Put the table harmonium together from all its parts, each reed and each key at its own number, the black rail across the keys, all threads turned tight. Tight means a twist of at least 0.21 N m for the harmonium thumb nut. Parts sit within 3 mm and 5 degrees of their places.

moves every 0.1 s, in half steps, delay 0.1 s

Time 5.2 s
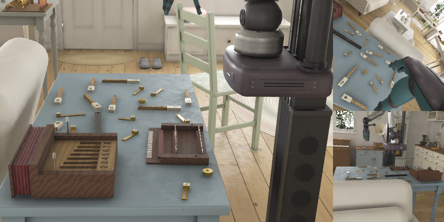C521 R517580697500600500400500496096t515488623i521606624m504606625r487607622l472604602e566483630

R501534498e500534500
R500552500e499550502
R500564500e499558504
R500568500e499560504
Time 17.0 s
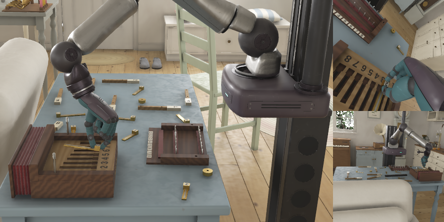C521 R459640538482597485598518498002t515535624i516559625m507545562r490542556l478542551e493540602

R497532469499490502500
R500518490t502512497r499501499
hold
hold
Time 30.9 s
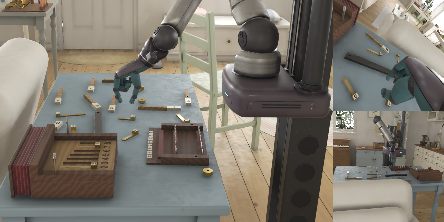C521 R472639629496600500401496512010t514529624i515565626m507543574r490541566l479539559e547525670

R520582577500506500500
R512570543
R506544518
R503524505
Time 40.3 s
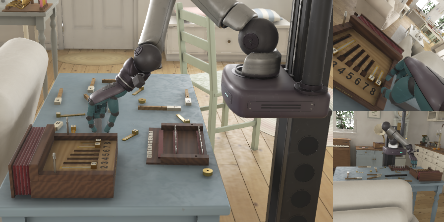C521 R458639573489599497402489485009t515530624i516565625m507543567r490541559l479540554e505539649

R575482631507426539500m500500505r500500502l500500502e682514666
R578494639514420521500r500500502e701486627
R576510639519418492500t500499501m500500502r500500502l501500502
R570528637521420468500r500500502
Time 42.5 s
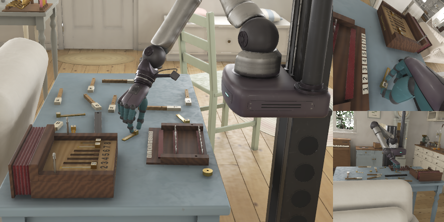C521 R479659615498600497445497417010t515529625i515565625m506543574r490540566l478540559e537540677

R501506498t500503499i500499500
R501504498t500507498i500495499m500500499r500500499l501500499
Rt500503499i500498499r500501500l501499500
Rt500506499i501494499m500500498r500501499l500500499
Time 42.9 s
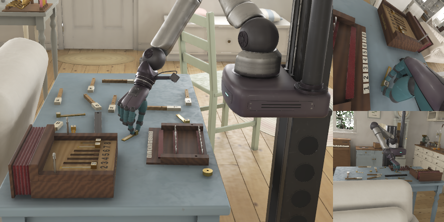C521 R479660615498600498445497417003t515534624i515561625m506543574r490540565l479540559e536542677

Rt501510497i502490497m500500497r500500497l500500497
Rt501512496i502489496m500500497r500500497
Ri501489496m500500497r500500497
R503496500m500500497r500500497l501501498
R503490500m500500497l501501498
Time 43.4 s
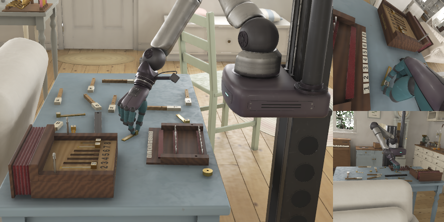C521 R479660615498600497445497417001t515536624i516560625m507544570r490540562l479539556e536542678

R501474498m500500497r500500497l501501498
R499454494m500500497l500500498
R495422481497508500500i502489497m500500497r500501497l500500498
R487398462496518499500
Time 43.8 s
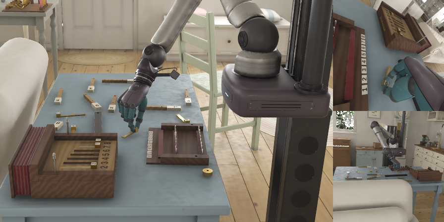C521 R479656615498600497445497417001t515536624i516560625m507544566r490540559l479540553e537539677

R475390429491532498500m500501497l500501498
R464398397488546498500r499501499
R455420370486558499500
R449440355484566500500
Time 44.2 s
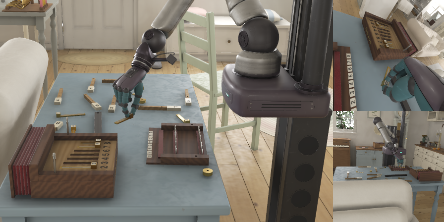C521 R474640604498600494432494427001t515536623i516560625m507545563r490542557l478541551e539527668

R447460348485570503500r500501499e411474403
R447474345483572505500
R447486345485572506500
R450494348485572506500
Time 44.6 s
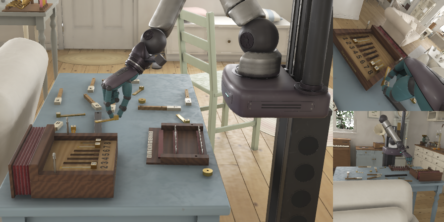C521 R466634581493599487411488457001t515536623i516560625m507545563r490542556l478541551e527521654

R456502363487564507500e380542387
R464510385489554507500e393552400
R478530421493536505500e412560430
R488548457e430566457
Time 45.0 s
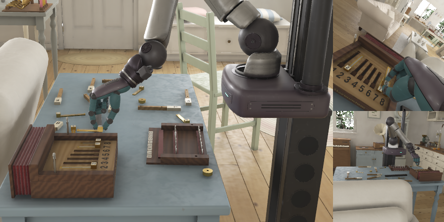C521 R458634560486598483402484489001t515536623i516560625m507545563r490542556l478541551e509526637

R495558483499510502500e445564479
R500554497
R501536498
hold
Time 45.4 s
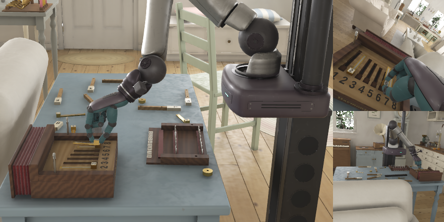C521 R457643556484597484402483496001t515536623i516560625m507545563r490542556l478541551e500535632

hold
hold
Rt502510497
hold
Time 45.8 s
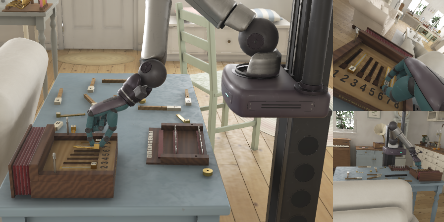C521 R457644556484597484402483496001t515536623i516560625m507545563r490542556l478541551e498537631

R502500504500500503500
R503502505499502507500
R505506507498506512500
R505508504498506512500
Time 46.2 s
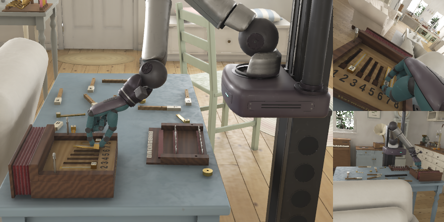C521 R457645557482597484402481496001t516536624i516560625m507545563r490542556l478541551e498538631

R503508502
R502508501
R503506502
R505504504
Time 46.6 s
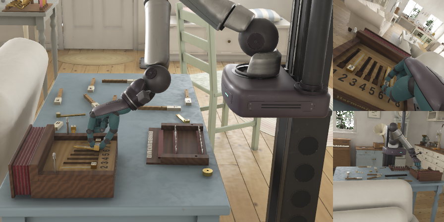C521 R457646557478596484403477499001t516536624i516560625m507545563r490542556l478541551e496541631

R506502505
R506502505502500501500
R506500505506500499500
R504500501517502498500
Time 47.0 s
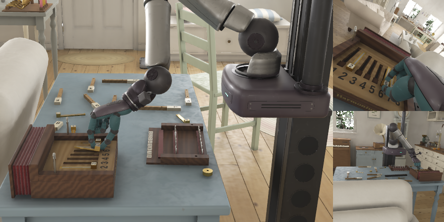C521 R457647557477596484403477499001t516536624i516560625m507545563r490542556l478541551e496541631

R502502497528504497500
R499502494532504489500
R498502493527504483500e502480456
R495502496515502478500
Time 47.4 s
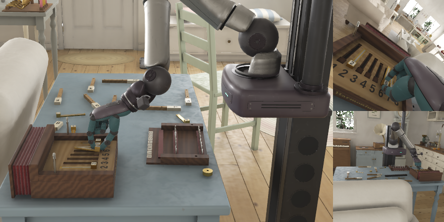C521 R457647557480598496402479497001t516536623i516560625m507545563r490542556l478541551e495539624

R494502498503500480500
R496502499
hold
R498500499500500497500
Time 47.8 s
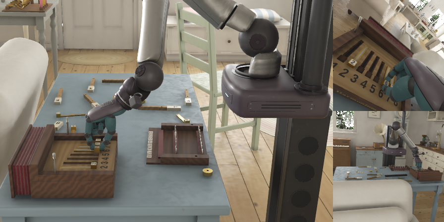C521 R457647557489599500401489497001t516536623i516560625m507545563r490542556l478541551e496537623

R500500500
hold
hold
Rt502507498i501491497
R502498501t500502499i500497499
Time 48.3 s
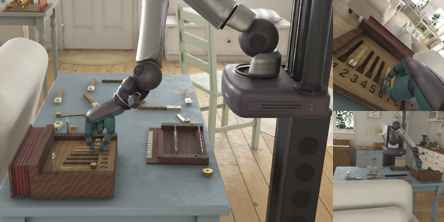C521 R457647556490600500401490497001t515536623i516560625m507545563r490542556l478541551e496536623

Rt500499500i500501500
R502494501
R503480502t500497500i500502500
R503466510500504500500t500497500i500502500
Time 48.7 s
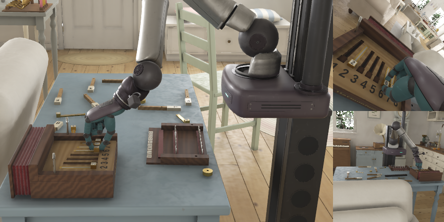C521 R457647556490600500401490497003t515535624i516562626m507545563r490542556l478541551e496536623

R506454543498514499500i500502500
R511452583498528499500t500497501m500499505r500500503l500500503
R517458626500542497500t500497501i499501500m500498507r500499504l500499503e559444557
R522468656500552497500m500499509r500498507l501498506e564448564
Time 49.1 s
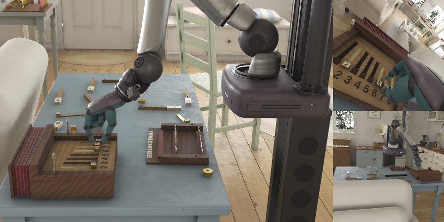C521 R457643559490600500400490500007t515533624i516564626m507545563r490542556l478541551e501531625

R522476671499556494500t500498500l500499504e569454568
R524484678498560496500r500501503l500500503e571456565
R525488681498560496500m499500502r500500502l500500502e572462560
R525490681498560496500r500500502e570466556
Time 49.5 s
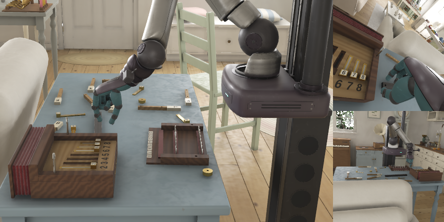C521 R460637585493600502405493529010t515529624i515565626m507543572r490541563l478540557e511523635

R525492681498560496500e570472550
R525494681498560496500l501500501e568476546
R526496679498562496500r500499501e565480544
R525496681498562496500e562484541
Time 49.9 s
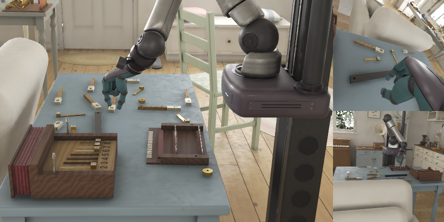C521 R464636612496600502419495558010t515529624i515565626m506543574r490541565l478540559e522518644

R526498679498562496500e556490539
R525498681497560498500e551494538
R526500679497560498500e546500539
R525500681498560499500e539506541
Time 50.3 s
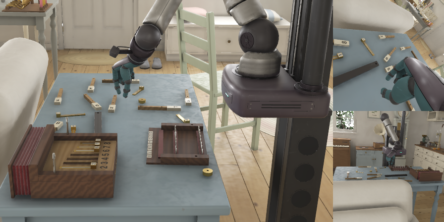C521 R467636639498600502441498581010t515529624i515565626m506543574r490540566l479540559e531516650

R526502679498560499500e532514543
R526504679498560499500e528520545
R526508679496560499500e523528549
R526512679496560499500e516536551
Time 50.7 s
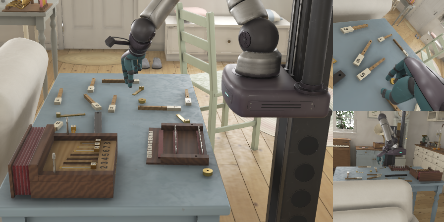C521 R471636667500600500469499595010t515529624i515565626m506543574r490540566l479540559e537517656

R526516679496560499500e509544556
R526520679497560500500e504554559
R526528676497560500500
R525538674497558500500
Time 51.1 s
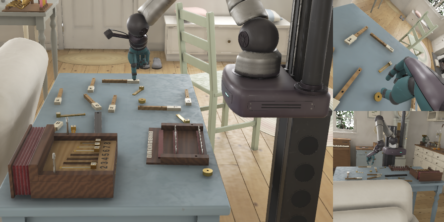C521 R474639694500600498500502600010t515529624i515565626m506543574r490540566l479540559e539523665

R523554657497554500500
R521568634499546502500
R516568592499532502500
R510560554
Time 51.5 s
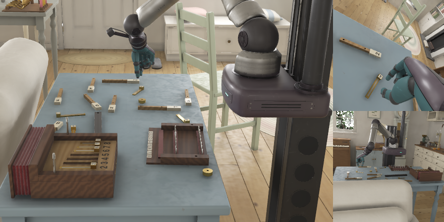C521 R478646719499600496529504596010t515529624i515565626m506543574r490540566l479540559e537536674

R505540522502508501500
R502520507
hold
hold
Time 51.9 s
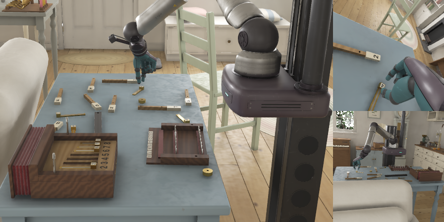C521 R478654726498600496537505593010t515529624i515565626m506543574r490540566l479540559e535543678

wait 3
R502498497
R504498495
hold
hold
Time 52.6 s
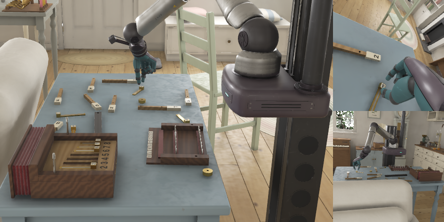C521 R478654726498600496537504593010t515529624i515565626m506543574r490540566l479540559e535543678

hold
R504506498
R505514497500502500500
R505524497
R502526497
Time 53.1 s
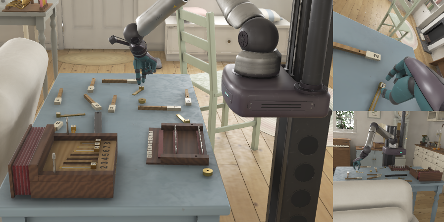C521 R479655725498600496537504593010t515529624i515565626m506543574r490540566l479540559e534543678

R502524497
R501518498t500504500i500495500
Rt500504499i500495499r500500499
R501506498t500504500i500496500r500501500
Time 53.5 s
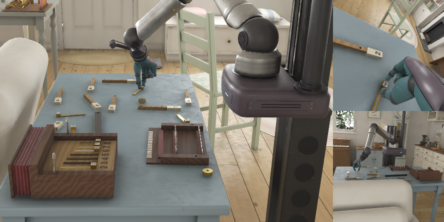C521 R479659725498600496537504593009t515530624i515564626m506543574r490540566l479540559e533546678

Rt500503500i501496499
Rt500507498i501492497m500501498r500501498l500500498
Rt501511497i502488496m500500497r500500497
Rm500500497l500500497
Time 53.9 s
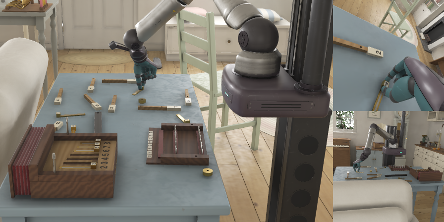C521 R479660725498600496538504593003t515533624i516559625m506543573r490541566l479540559e533546679

Rt501511497m500500497r500500497
Rm500500497r500500497l501501498
R501496498m500500497r500500497l501501498
R502490497m500500497r500500497l500501498
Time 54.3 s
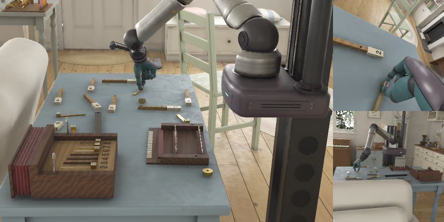C521 R479660725498600496538504593002t515534624i516558625m506544570r490541562l479540556e533547679

R504474495500496500500
R505454484500490500500m500500497r500501497l500500498
R512440456498468499500
R517434421498442499500m500500497l500501498
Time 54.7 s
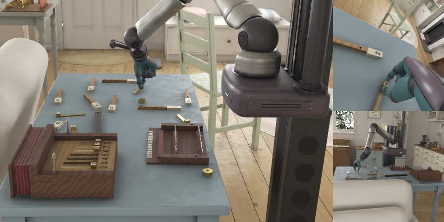C521 R479657725498600496536504593002t515534624i516558625m506544566r490541559l479541553e534544678

R523442391497418498500m500501498r499501498
R525450372498404496500e568404457
R527462360498398496500
R523470355498394496500
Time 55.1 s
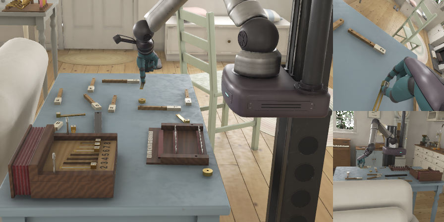C521 R482648712501600495502505600002t515534624i516558625m506545563r490542556l478542551e542530672

R522476354497392495500
R518480353497392495500e554446461
R516482354497392495500e549458467
R513484355498390496500
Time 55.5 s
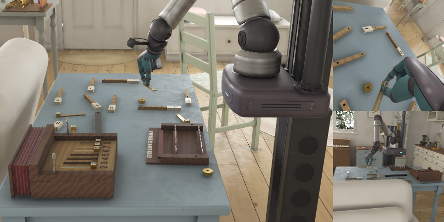C521 R484645693506600496455506589002t515534624i516558625m506545563r490542556l478542551e550520666

R511486358500390497500
R508488358501390496500t502511496m500500499r500501500
R505488358501390496500
R503490359501392496500
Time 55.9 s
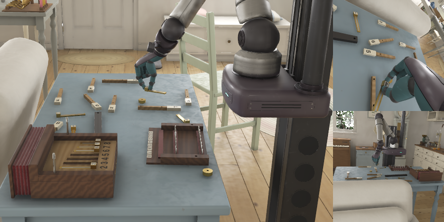C521 R486642669509600501411508544002t515534624i516558625m506545563r490542556l478542551e556515662

R500490359502392497500
R497492359502392497500
R494492363501390498500
R492494363501390498500
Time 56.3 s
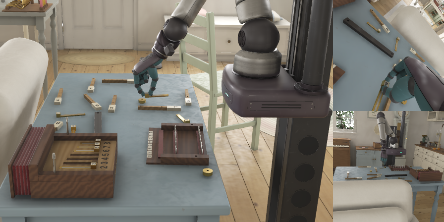C521 R486641648509599508401510489002t516534624i516558625m506545562r490543556l478542551e554512657

R490494364503390500500e442494464
R488494365503390500500e433496459
R485494365504390501500
R483494367504390501500
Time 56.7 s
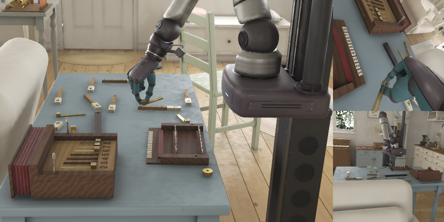C521 R484640627503599514424512437002t516534624i516558625m506545562r490543556l478542551e546510652

R479496369504390501500
R478496370503390502500
R475498370503390502500
R473496371503390502500
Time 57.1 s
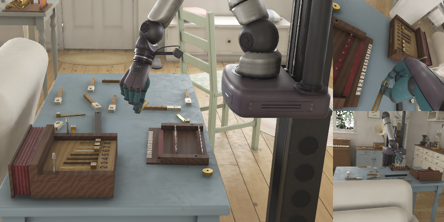C521 R481639607494599516471513405002t516534624i516558625m506545562r490543556l478542551e534512645

R469496373503392502500
R466496376502392504500e404540441
R463498376500392503500e405548437
R460498376499390504500
